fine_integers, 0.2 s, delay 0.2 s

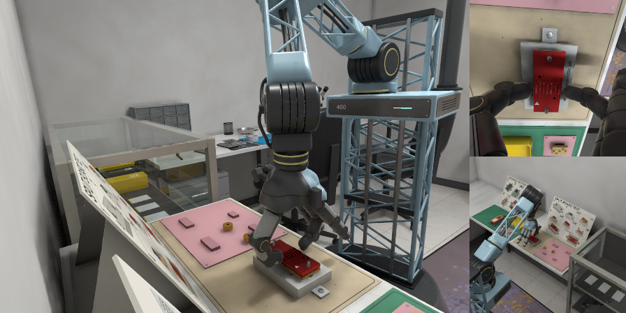R 775 171 38, -3 -4 -100, -99 15 3, 47, tips 0 -36 158, 30 114 166, 0 34 160, -30 122 160. Camera 1173 480 357, -64 -73 -24, -74 67 -6
77469,17087,3848,20101,-23486,135,4713,0,-3625,15773,3034,11352,16628,0,3417,15990,-3034,12186,15963

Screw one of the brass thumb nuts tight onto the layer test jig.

77248,15475,7007,20051,-23535,73,3847,0,-3227,15774,3034,12500,15679,0,2918,15990,-3034,12514,15685
